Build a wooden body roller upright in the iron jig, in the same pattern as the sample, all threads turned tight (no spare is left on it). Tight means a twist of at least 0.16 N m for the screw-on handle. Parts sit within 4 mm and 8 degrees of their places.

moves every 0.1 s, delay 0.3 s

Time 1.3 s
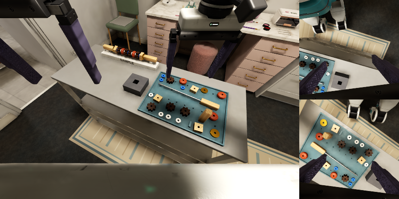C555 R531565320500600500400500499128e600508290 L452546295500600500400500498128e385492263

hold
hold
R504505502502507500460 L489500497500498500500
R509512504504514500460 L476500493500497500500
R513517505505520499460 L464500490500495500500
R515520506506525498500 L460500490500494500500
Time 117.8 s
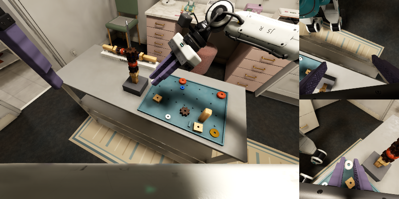C555 R500575331435575487481500598023e603533293 L432546289500600500401500488128e372502249

R488451524501517500500
R488451524500516500500
R487452524500516500500
R484458525500515500500
R481466526501513500500
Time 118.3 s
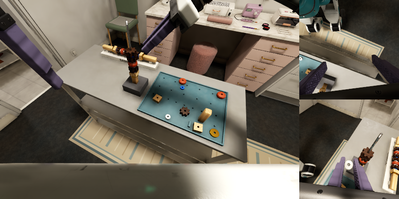C555 R493551342434574506509500600023e598520295 L432546289500600500401500488128e372502249

R478480526501509500500
R476492524501506500500
R477502521
R481505517501501501500
R489504510
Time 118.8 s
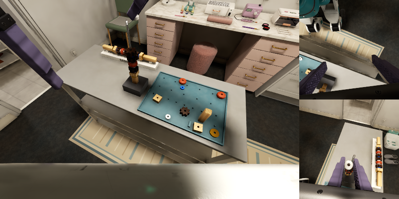C555 R483533356437575520531500595023e584507298 L432546289500600500401500488128e372502249

hold
hold
hold
R499501500
R499502499
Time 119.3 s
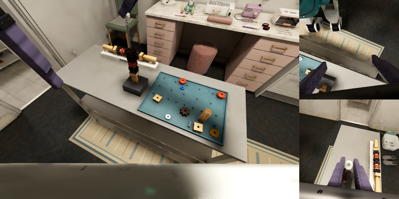C555 R476535361437574522533500594023e574508300 L432546289500600500401500488128e372502249

R499503500
R500504501
R499505500
R499505500
R499505500
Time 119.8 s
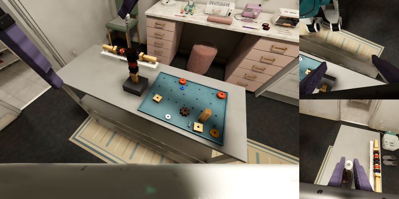C555 R476535361437574522533500594023e574508300 L432546289500600500401500488128e372502249

R500505500
hold
hold
hold
R500513501
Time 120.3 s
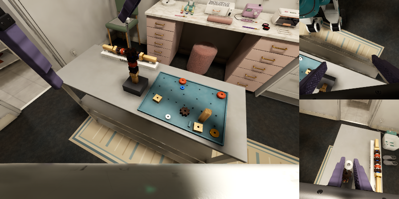C555 R476538361437574522533500594023e574509301 L432546289500600500401500488128e372502249

R500526501
R500537500
R501540500e509515502
R500540499
R500534500
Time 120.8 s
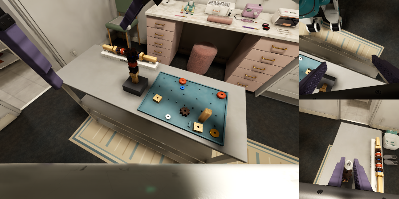C555 R476546362437574522533500594023e575512301 L432546289500600500401500488128e372502249

R500525500
R500516500500500500511
R500507500
R500502500
hold
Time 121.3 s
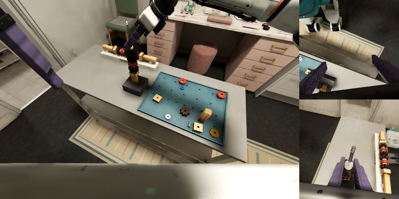C555 R476563361437574522533500594023e579520302 L432546289500600500401500488128e372502249

hold
hold
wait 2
R513499495
R527498490500500500518
R538500489500502500500
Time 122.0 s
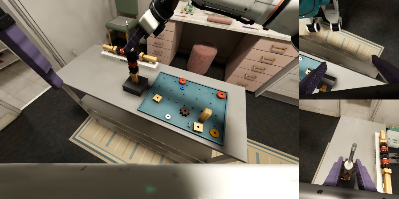C555 R476565361437574522533500594034e579521303 L432546289500600500401500488128e372502249

R541506491500505500500
R539517499499511500500
R536526506499516500500
R534531509499519500500
R533531510500519499500
